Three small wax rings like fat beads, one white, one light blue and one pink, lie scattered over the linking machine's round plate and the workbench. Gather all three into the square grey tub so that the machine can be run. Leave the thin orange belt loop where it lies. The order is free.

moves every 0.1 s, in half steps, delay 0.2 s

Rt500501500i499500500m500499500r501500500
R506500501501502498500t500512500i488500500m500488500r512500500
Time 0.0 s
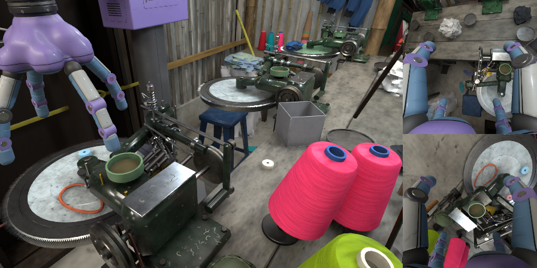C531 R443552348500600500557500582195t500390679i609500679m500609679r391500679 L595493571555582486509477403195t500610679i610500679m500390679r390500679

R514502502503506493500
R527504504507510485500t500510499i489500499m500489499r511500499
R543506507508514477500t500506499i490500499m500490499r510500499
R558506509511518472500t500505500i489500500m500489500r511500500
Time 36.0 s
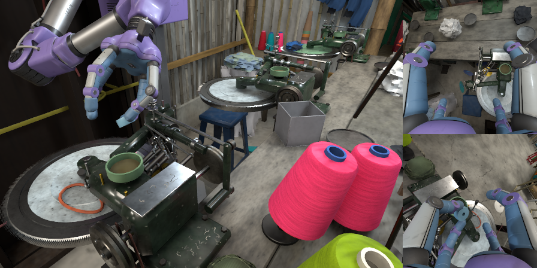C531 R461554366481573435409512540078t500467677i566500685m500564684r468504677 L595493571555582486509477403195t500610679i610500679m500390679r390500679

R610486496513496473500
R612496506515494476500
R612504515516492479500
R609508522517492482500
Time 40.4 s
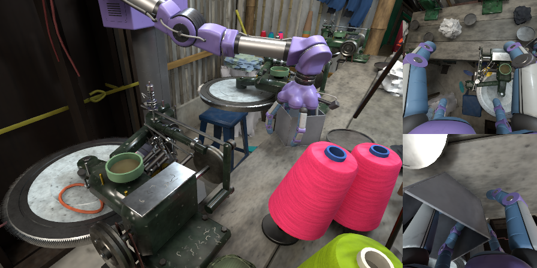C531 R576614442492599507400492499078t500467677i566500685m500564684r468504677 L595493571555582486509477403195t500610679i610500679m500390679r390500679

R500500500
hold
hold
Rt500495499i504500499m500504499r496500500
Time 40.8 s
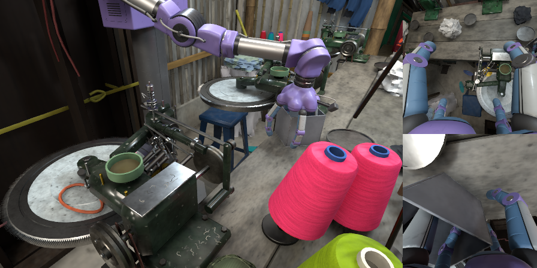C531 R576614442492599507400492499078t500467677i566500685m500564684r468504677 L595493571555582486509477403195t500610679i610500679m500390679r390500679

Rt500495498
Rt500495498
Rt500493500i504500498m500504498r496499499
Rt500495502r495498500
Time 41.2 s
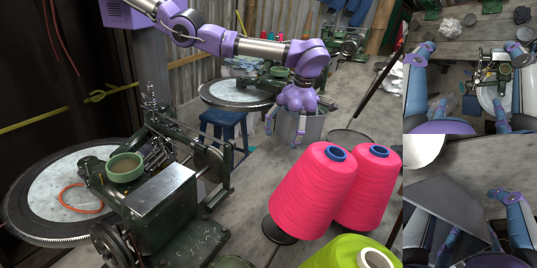C531 R576614442493599507400493499086t500462676i570500684m500568684r465504677 L595493571555582486509477403195t500610679i610500679m500390679r390500679

Rt500498503i503500499m500504499r493497502
Ri502500498m500503498r495497502
hold
Ri500500499
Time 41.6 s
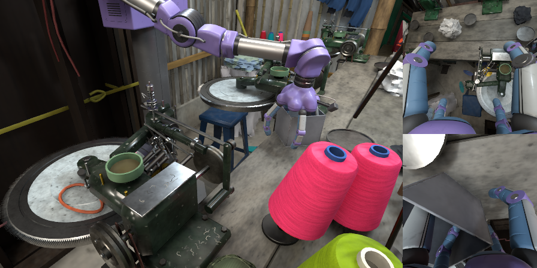C531 R576614442493599507400493499094t500458678i573500682m500571682r459501678 L595493571555582486509477403195t500610679i610500679m500390679r390500679

Ri498500499m500498499
Ri497500499m500497499
Rm500497499
Ri497500499m500497499
R500492500t500478500i494500499m500495499r478499500
R503476499t500466500i506500499m500507499r466499500
R503452499t500464501i519500499m500519500r459500500
R503424499t500472499r468500499
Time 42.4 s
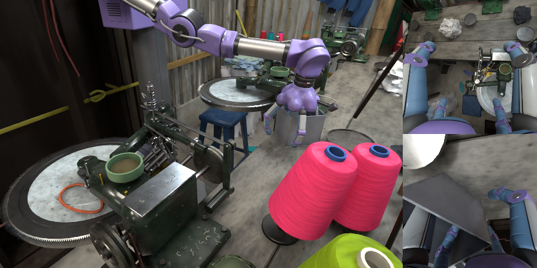C531 R576613442493599507400493499100t500447679i567500679m500567679r448500679 L595493571555582486509477403195t500610679i610500679m500390679r390500679

R503402499t500482499
R503390497t500493499r490500499
R499396484497502501500t500499500r499500500
R493410464492506498500t500502500r502500500
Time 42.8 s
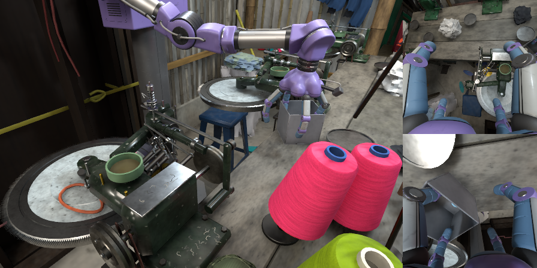C531 R577596442493600507400493499154t500412679i586500679m500586679r412500679 L595493571555582486509477403195t500610679i610500679m500390679r390500679

R480430438484510497500r503500500
R469450415478514496500
R456464405475516497500
R446470407475518497500
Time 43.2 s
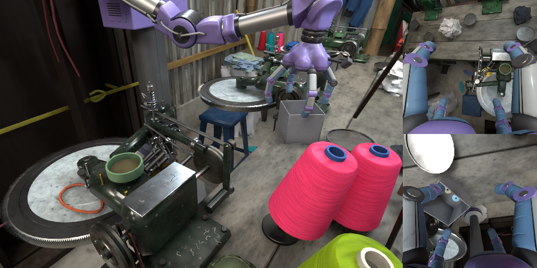C531 R574579432496600499400496505154t500413679i587500678m500586679r412500678 L595493571555582486509477403195t500610679i610500679m500390679r390500679

R440472410474518499500
R433476416475518502500
R428478418476520504500
R421478424476520504500
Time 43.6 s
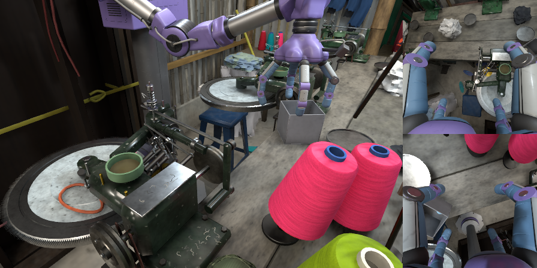C531 R563572412497598481402500518153t500413679i587500678m500586679r412500678 L595493571555582485509477403195t500610679i610500679m500390679r390500679

R416478428476518504500
R414480434477518507500
R410480436477520507500
R408480442477520507500
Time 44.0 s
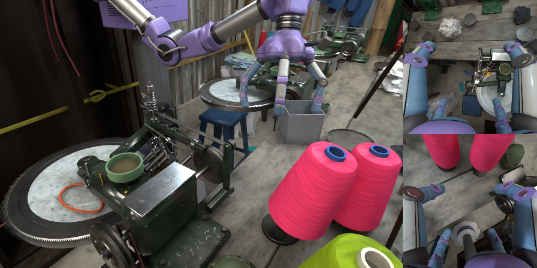C531 R548568397492594467405503530153t500413679i587500678m500586679r412500678 L595493571555582485509477403195t500610679i610500679m500390679r390500679

R403480448476520509500
R400478454478520510500
R400478458478520510500
R398478464478520510500
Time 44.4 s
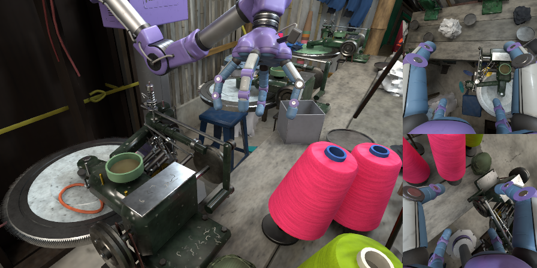C531 R525563383481586452411505545153t500413679i587500678m500586679r412500678 L595493571555582485509477403195t500610679i610500679m500390679r390500679

R395478469478520510500
R395476474478520510500
R395476480477520511500
R392476485475520511500
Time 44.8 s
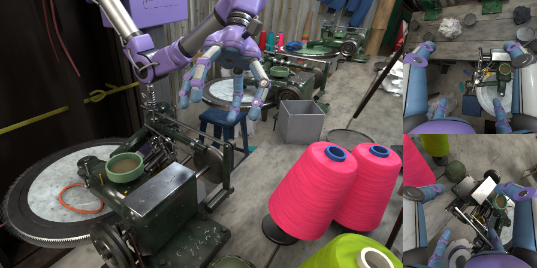C531 R503557375469576443417508556153t500413679i587500678m500586679r412500678 L595493571555582485509477403195t500610679i610500679m500390679r390500679

R391476492475518511500
R392474496475518511500
R393474503475518511500
R393474508474516512500
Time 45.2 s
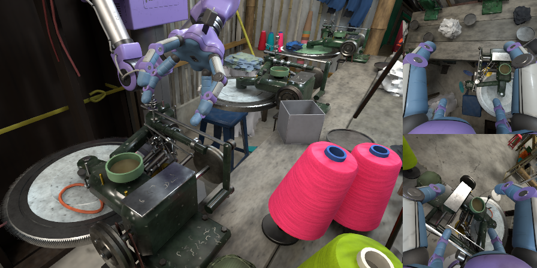C531 R482552373458564436424513564153t500413679i587500678m500586679r412500678 L595493571555582485509477403195t500610679i610500679m500390679r390500679

R392476514474512512500
R391478520473510512500
R395488526473506510500
R405500533478500510500
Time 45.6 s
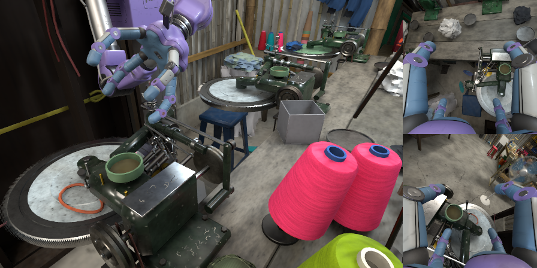C531 R456545374446546430430521568153t500413679i587500678m500586679r412500678 L595493571555582485509477403195t500610679i610500679m500390679r390500679

R415514536481494507500
R436538539492486503500
R456562539500480500500
R470580541511478496500
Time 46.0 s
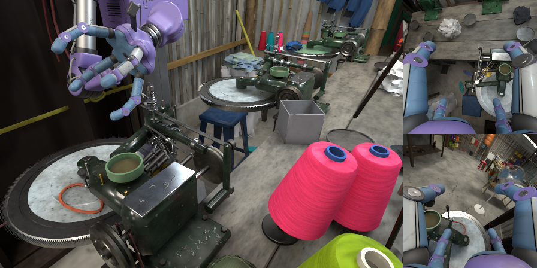C531 R439545380445532423428528563153t500413679i587500678m500586679r412500678 L595493571555582485509477403195t500610679i610500679m500390679r390500679

R480592544519478493500
R486600544524482491500
R491602549528486491500
R493598549529488489500
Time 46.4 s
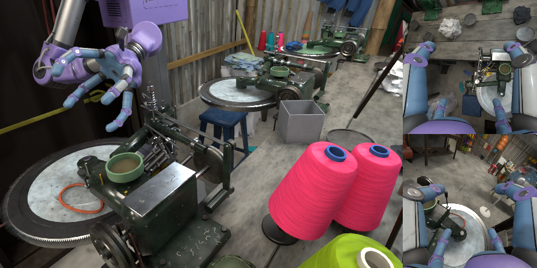C531 R431563390461539417418526551153t500413679i587500678m500586679r413500678 L595493571555582485509477403195t500610679i610500679m500390679r390500679

R493590549529490489500
R493572543524494491500
R496550531518496495500
R498528519511498496500
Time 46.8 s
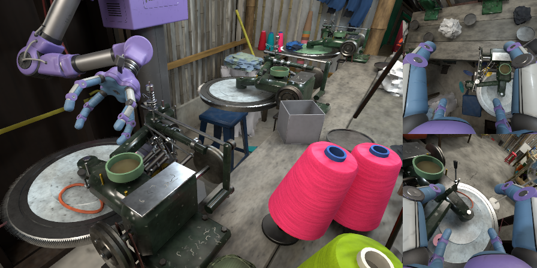C531 R429583400470557423416522549153t500413679i587500678m500586679r413500678 L595493571555582486509477403195t500610679i610500679m500390679r390500679

R499510506505500498500
hold
hold
hold
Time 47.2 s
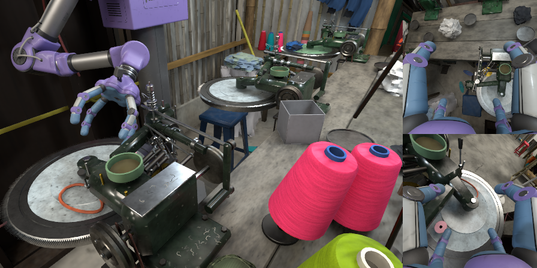C531 R429589404473562427416521550153t500413679i587500678m500586679r413500678 L595493571555582486509477403195t500610679i610500679m500390679r390500679

R502504496498496495500
R506508492495494487500
R509510486491488481500
R513512482490484478500
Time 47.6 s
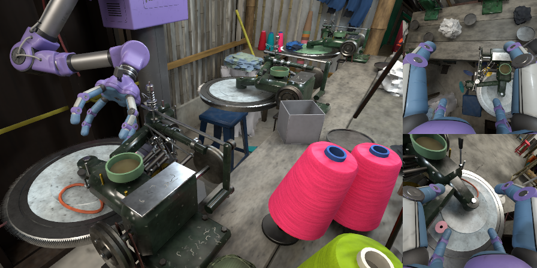C531 R429589403474562426416523549153t500413679i587500678m500586679r413500678 L595493571555582486509477403195t500610679i610500679m500390679r390500679

R515514483490482478500
R516514481490480478500
R517514483491482481500
R518514484494484484500
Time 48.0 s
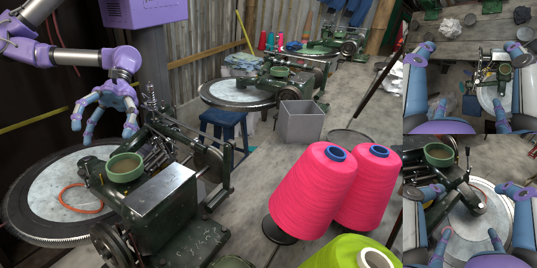C531 R432591399491560420416538538153t500413679i587500678m500586679r413500678 L595493571555582486509477403195t500610679i610500679m500390679r390500679

R518514489
R518514491499496497500
R516514494
R511514496
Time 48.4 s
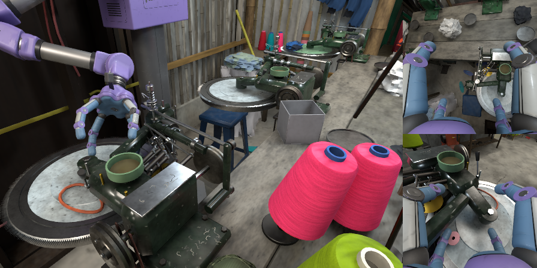C531 R437594396506556417417549527153t500413679i587500678m500586679r413500678 L595493571555582486509477403195t500610679i610500679m500390679r390500679

R507510499
hold
hold
hold
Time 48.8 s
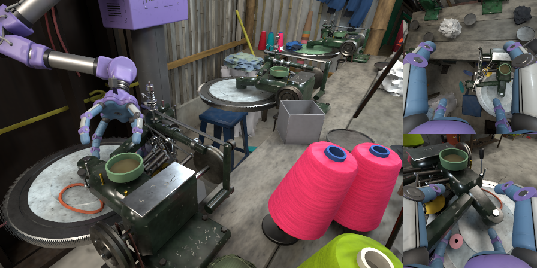C531 R439597395506556417417549527153t500413679i587500678m500586679r413500678 L595493571555582486509477403195t500610679i610500679m500390679r390500679

R489498506503506503500
R479498512507512508500
R472496518509516513500
R467496520510520516500
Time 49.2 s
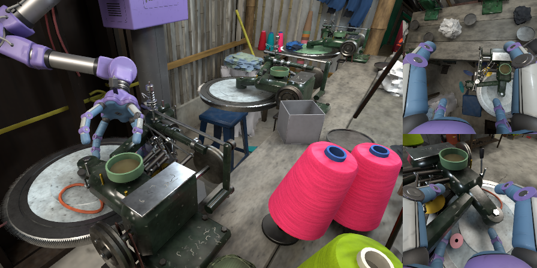C531 R437597396503557418417548530153t500413679i587500678m500586679r413500678 L595493571555582486509477403195t500610679i610500679m500390679r390500679

R461496522510522516500
R461496522510522516500
R464496521512522517500
R464496521512522517500
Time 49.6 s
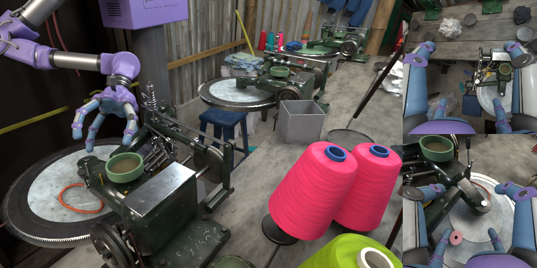C531 R429596400486562423418536544153t500413679i587500678m500586679r413500678 L595493571555582486509477403195t500610679i610500679m500390679r390500679

R468498516509518513500
R474496512508514510500
R489488506
R500480500501504503500
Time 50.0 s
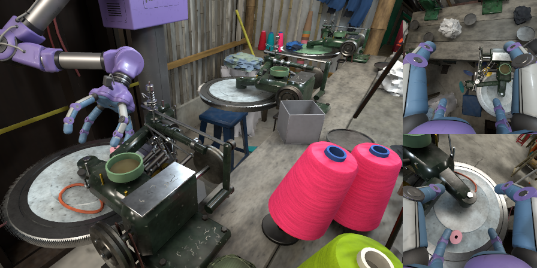C531 R422596405470566431422524557154t500413679i587500678m500586679r413500678 L595493571555582486509477403195t500610679i610500679m500390679r390500679

R503478499
R503478499
R503486499
hold
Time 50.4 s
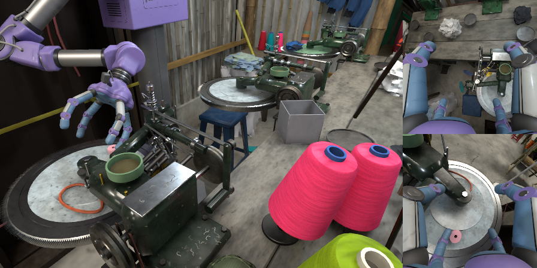C531 R421592405467566433423522560154t500413679i587500678m500586679r413500678 L595493571555582486509477403195t500610679i610500679m500390679r390500679

hold
hold
R502500496504500502500t500512500i487500500m500489499r513500500
R502498496509502504500m500488499
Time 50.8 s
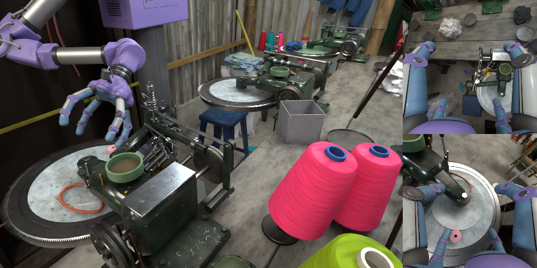C531 R421590405467566433423522560154t500413679i587500678m500586679r413500678 L595493571555582486509477403195t500610679i610500679m500390679r390500679

R503496495515502509500i487500500m500488500r513500500
R503494495523502513500t500504500i487500500m500487500r513500500
R501496498529500513500t500503500i488500500m500487500r512500500
R500500504533498515500t500505500i488500500m500488500r512500500
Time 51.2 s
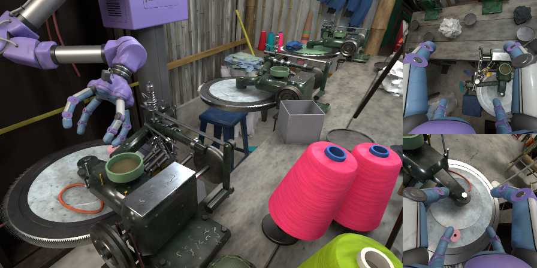C531 R422590405464569437423516562131t500424679i575500678m500575678r425500678 L595493571555582486509477403195t500610679i610500679m500390679r390500679

R497504516534494516500t500510500i488500500m500488500r512500500
R500508524533490513500t500512500i488500500m500488500r512500500
R500514529532484512500t500512500i488500500m500489500r512500500
R502520534532482508500t500512500i495500500m500496500r505500500
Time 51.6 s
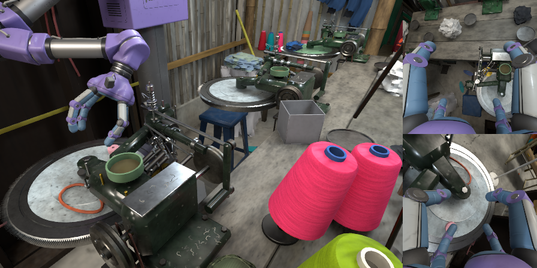C531 R421590407457578454420491560107t500433679i559500679m500559679r441500679 L595493571555582486509477403195t500610679i610500679m500390679r390500679

R505520531531480505500t500512500i496500500m500496500r504500500
R511520525530480501500t500501500m500498500
R516518518529482498500t500503499i490500498m500490498r510500498
R519514511526484497500t500501500i499500500m500499500r501500500
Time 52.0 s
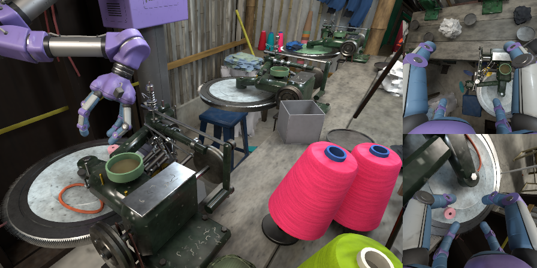C531 R422594414458584467414474544084t500448679i551500679m500551678r449500679 L595493571555582486509477403195t500610679i610500679m500390679r390500679

R520510505520488494500t500508498i493500498m500493498r507500498
R513506500513492495500t500502500i503500501m500502501r498500501
Rt500501500i497500500m500497500r503500500
R504500500t500504499i491500498m500491498r509500498
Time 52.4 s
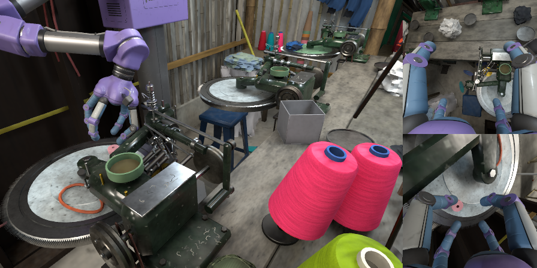C531 R425597416463590477409470530074t500452677i545500677m500546677r454500677 L595493571555582486509477403195t500610679i610500679m500390679r390500679

Rt500499501i502500501m500502501r498500501
hold
Rt500494502
R499504497500500500500t500495502
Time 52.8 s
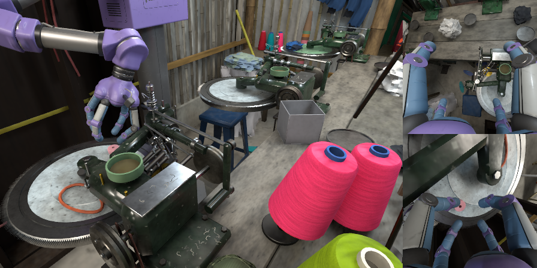C531 R426598416464591478409470528065t500456677i541500677m500541677r459500677 L595493571555582486509477403195t500610679i610500679m500390679r390500679

R496514498t500495501
R493528497i501500500
R488542497
R488544497
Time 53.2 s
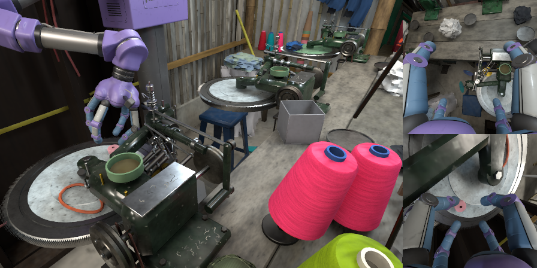C531 R426600416464591478408471528077t500451679i547500679m500548679r452500679 L595493571555582486509477403195t500610679i610500679m500390679r390500679

R492534498t500501500
R496520500t500502499
R497508501
Rt500501500
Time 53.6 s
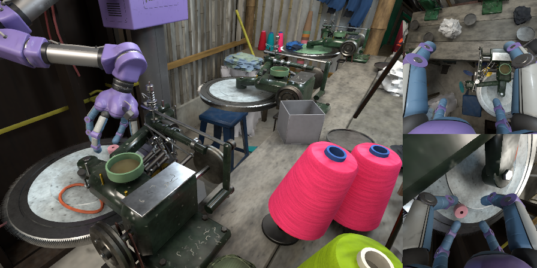C531 R424608416464591479409470528078t500450679i548500679m500548679r452500679 L595493571555582486509477403195t500610679i610500679m500390679r390500679

hold
hold
R498502499t500510500i489500500m500489500r511500500
Rt500512500i488500500m500488500r512500500
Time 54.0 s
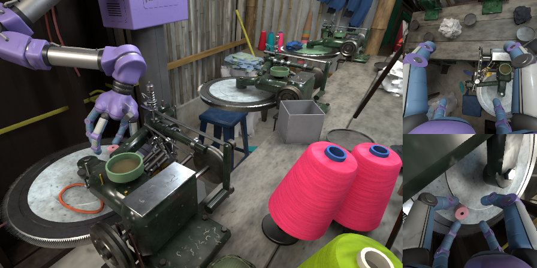C531 R424608416464591478409470528076t500452679i548500679m500548679r452500679 L595493571555582486509477403195t500610679i610500679m500390679r390500679

R497502497t500512500i488500500m500488500r512500500
Rt500502499i497500499m500497499r503500499
R498502499t500506498i491500497m500492497r509500497
Rt500510496i486500494m500486494r515500494
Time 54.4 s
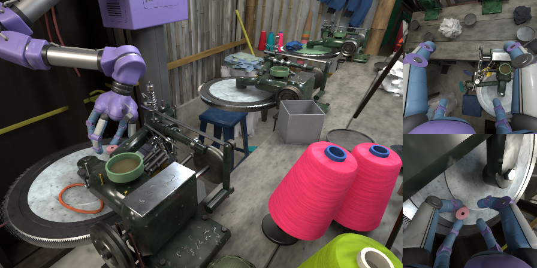C531 R423609416464591478409470528053t500464679i536500679m500536679r464500679 L595493571555582486509477403195t500610679i610500679m500390679r390500679

R500504500t500512496i483500494m500484494r517500494
Ri489500496r513498495
Rt500509497i494500498m500494498r511493496
Rm500497499r510491496
